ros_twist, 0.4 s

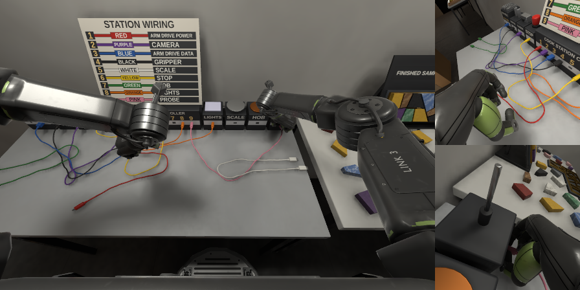R 646 -280 860, 25 -1 -97, -4 -100 0, 1, tips 16 35 106, 19 57 108, 7 45 63, -10 43 56, -22 42 51. L 424 220 998, 30 -5 -95, -13 -99 2, 11, tips 18 -28 106, 18 -66 107, 6 -43 74, -10 -41 66, -22 -39 60. Base. Head 0 51. Camera 100 0 1414, 62 0 -78, 0 -100 0

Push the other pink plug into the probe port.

right_twist: {linear: {x: 0.000, y: 0.000, z: 0.000}, angular: {x: 0.00, y: 0.00, z: 0.00}}
right_gripper: {position: 0.014}
right_thumb: {thumb_x: 0.002, thumb_y: -0.021, thumb_z: 0.005}
right_index: {index_x: -0.003, index_y: 0.027, index_z: 0.000}
right_middle: {middle_x: 0.000, middle_y: 0.000, middle_z: 0.013}
right_ring: {ring_x: 0.000, ring_y: -0.003, ring_z: 0.011}
right_little: {little_x: -0.001, little_y: -0.001, little_z: 0.007}
left_twist: {linear: {x: 0.000, y: 0.000, z: 0.000}, angular: {x: 0.00, y: 0.00, z: 0.00}}
left_gripper: {position: 0.011}
left_thumb: {thumb_x: 0.000, thumb_y: 0.000, thumb_z: 0.000}
left_index: {index_x: 0.000, index_y: 0.000, index_z: 0.000}
left_middle: {middle_x: 0.000, middle_y: 0.000, middle_z: 0.000}
left_ring: {ring_x: 0.000, ring_y: 0.000, ring_z: 0.000}
left_little: {little_x: 0.000, little_y: 0.000, little_z: 0.000}
cmd_vel: {linear: {x: 0.000, y: 0.000}, angular: {z: 0.000}}
head: {pan: 0.00, tilt: 0.00}
